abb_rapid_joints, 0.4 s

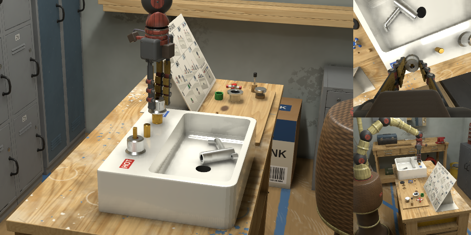R joints -43 23 24 74 0 59 -143, 512 453 1045, -1 0 -100, -11 99 0, 40. Torso joints 246. Base. Camera -469 1630 1606, 57 -73 -37, -79 -62 2
MoveAbsJ [-43.1,23.4,23.6,74.0,0.4,59.0,-143.2], vmax, fine, tool0;
g_MoveTo 40.2;
Set_torso [246.0];
Set_base [0.0,0.0,0.0];

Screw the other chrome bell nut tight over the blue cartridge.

MoveAbsJ [-43.0,23.5,24.3,74.5,0.5,57.2,-143.3], vmax, fine, tool0;
g_MoveTo 35.8;
Set_base [-0.1,0.2,0.0];
